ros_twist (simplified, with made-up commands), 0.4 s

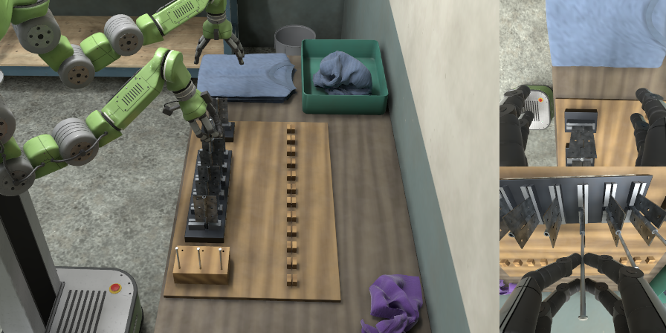R 568 67 232, 43 -1 -90, 0 100 -1, 1, tips 18 -8 147, 18 9 147, -18 6 146, -18 -7 146. L 549 479 217, 0 7 -100, 100 0 0, 126, tips 19 74 146, 18 -74 147, -18 -74 146, -18 74 147. Base. Camera 751 -1300 1369, -4 73 -68, 100 5 -2

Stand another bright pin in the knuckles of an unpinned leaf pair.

right_twist: {linear: {x: 0.001, y: -0.001, z: -0.078}, angular: {x: 0.00, y: 0.00, z: 0.00}}
right_gripper: {position: 0.000}
right_thumb: {thumb_x: 0.000, thumb_y: 0.000, thumb_z: 0.000}
right_index: {index_x: 0.000, index_y: 0.000, index_z: 0.000}
right_middle: {middle_x: 0.000, middle_y: 0.000, middle_z: 0.000}
right_ring: {ring_x: 0.000, ring_y: 0.000, ring_z: 0.000}
left_twist: {linear: {x: 0.000, y: 0.000, z: 0.000}, angular: {x: 0.00, y: 0.00, z: 0.00}}
left_gripper: {position: 0.126}
left_thumb: {thumb_x: 0.000, thumb_y: 0.000, thumb_z: 0.000}
left_index: {index_x: 0.000, index_y: 0.000, index_z: 0.000}
left_middle: {middle_x: 0.000, middle_y: 0.000, middle_z: 0.000}
left_ring: {ring_x: 0.000, ring_y: 0.000, ring_z: 0.000}
cmd_vel: {linear: {x: 0.000, y: 0.000}, angular: {z: 0.000}}
